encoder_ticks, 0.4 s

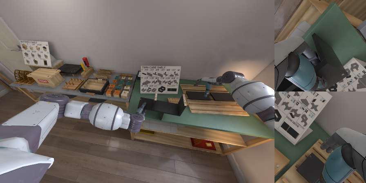R joints 60 50 -44 69 73 -55 -16, 830 -460 169, 1 3 -100, 93 36 2, 117, tips 22 -10 153, 30 127 154, 6 127 154. L joints 67 40 -102 120 -6 -69 -89, 597 33 121, 97 -26 0, 0 0 100, 10, tips 20 -36 155, 30 -66 154, 6 -67 154. Torso joints 552. Base. Camera 130 14 755, 70 12 -71, 17 -99 0
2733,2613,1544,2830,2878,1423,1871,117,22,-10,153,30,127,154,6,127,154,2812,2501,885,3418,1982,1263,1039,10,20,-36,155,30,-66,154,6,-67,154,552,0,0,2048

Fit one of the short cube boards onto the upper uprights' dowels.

2776,2524,1536,2628,2796,1486,1909,117,22,-10,153,30,127,154,6,127,154,2812,2501,884,3419,1982,1263,1039,0,20,-57,149,29,-58,150,6,-61,151,552,0,0,2048
